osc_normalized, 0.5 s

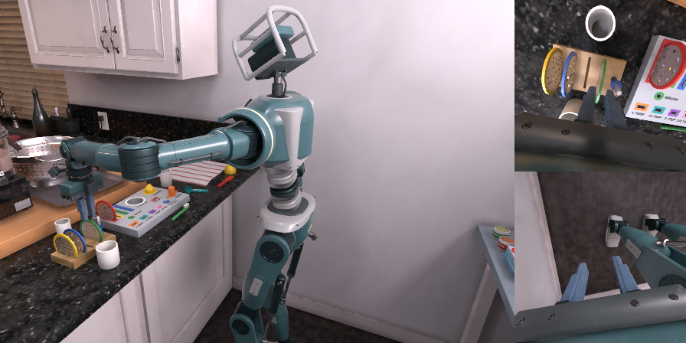R 3 -334 478, -8 26 -96, -21 94 28, 40. L 460 452 1029, 1 -1 -100, 0 -100 1, 16. Base. Camera -352 1055 1529, 36 -86 -37, -92 -40 2

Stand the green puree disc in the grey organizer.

[0.000, 0.000, 0.000, 0.000, 0.000, 0.000, 0.27, 0.001, 0.001, -0.156, 0.000, 0.000, 0.000, 0.71, 0.000, 0.000, 0.000]
